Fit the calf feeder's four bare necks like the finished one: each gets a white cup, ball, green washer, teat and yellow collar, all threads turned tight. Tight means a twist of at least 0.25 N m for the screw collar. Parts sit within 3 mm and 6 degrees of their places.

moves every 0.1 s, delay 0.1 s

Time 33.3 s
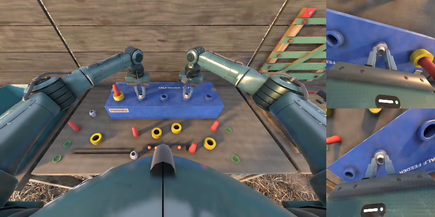C548 R536604366501600500406501534023e581551307 L471603366500600500400500500022e423551308 E500548

R500501500500506501500
hold
hold
R500501500500500500511 L500501500500500500511
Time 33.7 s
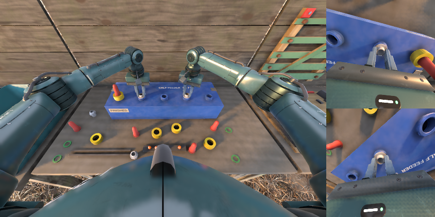C548 R537604366500600500409500541023e581551307 L471604366500600500400500500022e423551308 E500548

hold
hold
hold
hold
hold
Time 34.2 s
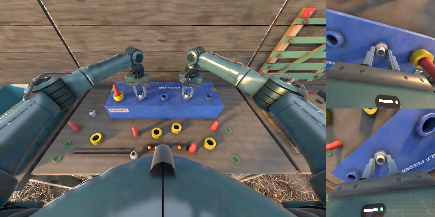C548 R537604366500600500409500541034e581551306 L471604366500600500400500500033e423551308 E500548

R499491499 L500487501
R496483496500500500510 L499473500
R486487485500499500500 L495459499
R475498473500498500500 L489452498
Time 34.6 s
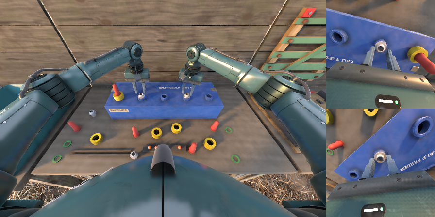C548 R535599365500600500409500541039e581550307 L470596366500600500400500500033e423549308 E500548

R469506467500497500500e501504499 L479452498
R468509465499497500500 L469457497500500500510
R468510465499497500500 L459469496
R468510466500497500500 L451482495
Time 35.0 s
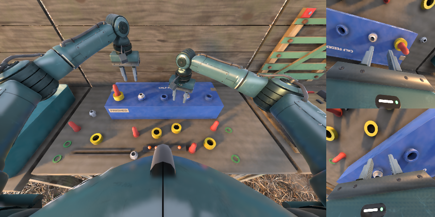C548 R522602351500600500407500537044e582552306 L460576365501600501400501500043e417540307 E500548

R468510466500497500500 L447494495e467496485
R468509466499497500500 L445503495e467498483
R469509466499497500500 L445509495
R469510466500497500500 L446513495
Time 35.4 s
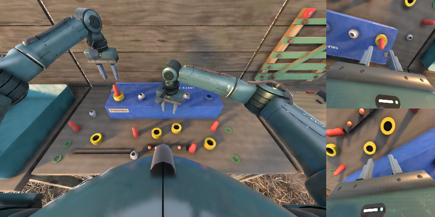C548 R508606336500600500406500533044e577556307 L437575363500600501400500500043e403538301 E500548

R468510466500497500500 L447515495
R468509466500497500500 L448516496
R469509466499497500500 L449521496
R469509466499497500500 L452527496499500501500
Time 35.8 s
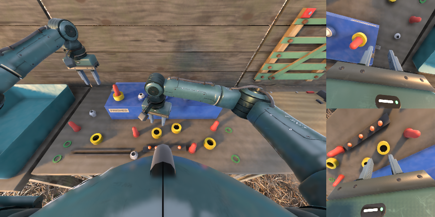C548 R494610322500600500404500528044e568560307 L414581361500600501400500500043e392541292 E500548

R469510466500498500500e473507499 L457533496
R469510466500498500500e471506498 L463539497
R468509467500497500500 L469545498
R468510467500497500500 L477549499
